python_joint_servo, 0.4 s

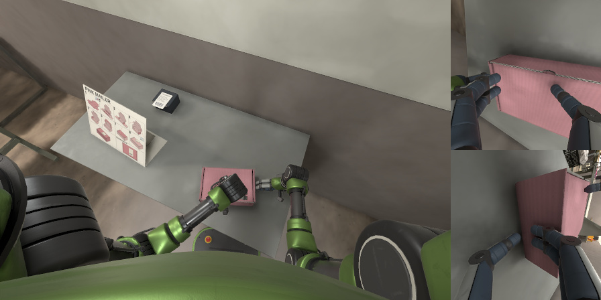R joints 6 -8 86 8 -79 -99, 385 -134 37, -3 74 -67, -2 67 74, 16, tips 0 -17 146, 12 16 147, -12 16 146. L joints -48 -13 108 -20 -106 -41, 314 -10 114, 15 -33 -93, 0 94 -33, 82, tips 0 50 146, 12 -48 147, -12 -49 146. Torso joints 784. Base. Camera 95 5 971, 46 4 -89, 9 -100 0
right.servo_j([0.101, -0.143, 1.499, 0.139, -1.377, -1.734])
right.gripper.move(0.016)
right.move_thumb(0.000, -0.017, 0.146)
right.move_index(0.012, 0.016, 0.147)
right.move_middle(-0.012, 0.016, 0.146)
left.servo_j([-0.841, -0.219, 1.881, -0.341, -1.843, -0.719])
left.gripper.move(0.082)
left.move_thumb(0.000, 0.050, 0.146)
left.move_index(0.012, -0.048, 0.147)
left.move_middle(-0.012, -0.049, 0.146)
torso.move(0.784)
base.move(0.000, 0.000, 0.000)

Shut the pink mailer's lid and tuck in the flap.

right.servo_j([0.221, -0.146, 1.554, 0.176, -1.430, -1.798])
right.move_thumb(0.000, -0.017, 0.145)
right.move_index(0.012, 0.017, 0.147)
left.servo_j([-0.838, -0.226, 1.892, -0.341, -1.842, -0.724])
left.move_thumb(0.000, 0.051, 0.146)
